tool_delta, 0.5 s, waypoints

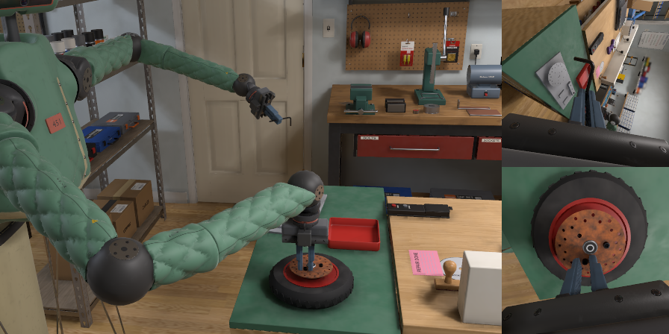R 110 727 1163, 0 100 0, 99 0 -15, 15. L 78 557 1872, 58 48 -66, 25 -87 -42, 4. Base. Camera 809, -1 37 93, 100 4 0

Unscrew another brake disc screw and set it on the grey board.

R500500500501499627500 L500500500500500500496 B500500500
